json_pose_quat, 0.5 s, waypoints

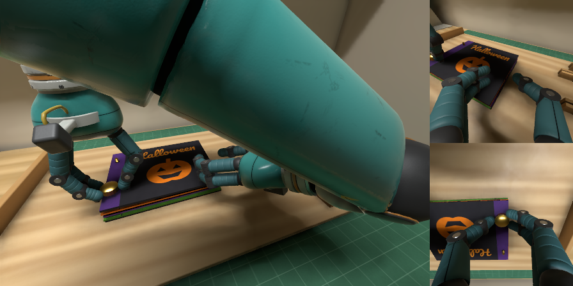R 437 62 54, -2 -1 -100, -4 100 -1, 20, tips 0 -20 145, 12 16 146, -12 18 146. L 450 -114 55, 83 43 -37, 45 -89 -1, 38, tips 0 28 146, 12 -27 147, -12 -27 147. Base. Head -19 30. Camera 193 -29 246, 82 -28 -50, -32 -95 0
{"right": {"position": [0.437, 0.062, 0.054], "rotation": [0.008, 0.021, -1.000, 0.004], "gripper": 0.020, "thumb": [0.000, -0.020, 0.145], "index": [0.012, 0.016, 0.146], "middle": [-0.012, 0.018, 0.146]}, "left": {"position": [0.450, -0.114, 0.055], "rotation": [0.136, -0.804, -0.189, -0.547], "gripper": 0.038, "thumb": [0.000, 0.028, 0.146], "index": [0.012, -0.027, 0.147], "middle": [-0.012, -0.027, 0.147]}, "base": [0.000, 0.000, 0.000], "head": [-0.324, 0.525]}

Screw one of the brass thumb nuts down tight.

{"right": {"position": [0.438, 0.062, 0.059], "rotation": [0.008, 0.172, -0.985, 0.002], "gripper": 0.032, "thumb": [0.000, -0.024, 0.145], "index": [0.012, 0.024, 0.146], "middle": [-0.012, 0.024, 0.146]}, "left": {"position": [0.450, -0.114, 0.051], "rotation": [0.133, -0.807, -0.190, -0.543], "gripper": 0.039, "middle": [-0.012, -0.028, 0.148]}}
